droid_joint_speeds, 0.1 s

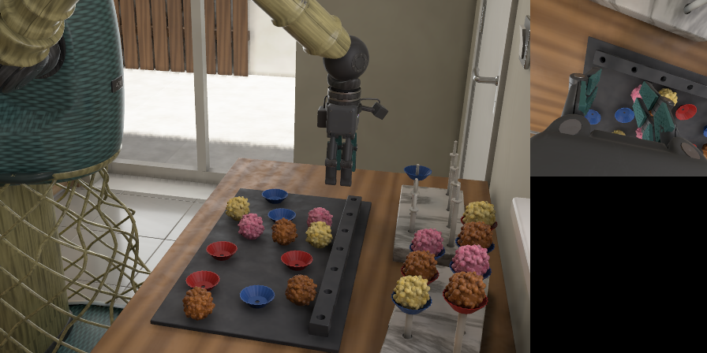R joints 132 24 29 103 -51 -50 45, 748 -170 113, 1 1 -100, -3 -100 -1, 65. Torso joints 603. Base. Camera 841 -1387 627, -18 90 -40, 98 20 0

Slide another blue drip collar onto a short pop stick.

[0.25, 0.16, -0.26, 0.56, -0.23, 0.28, 0.20, 0.42, 0.008, 0.000, 0.000, 0.00]
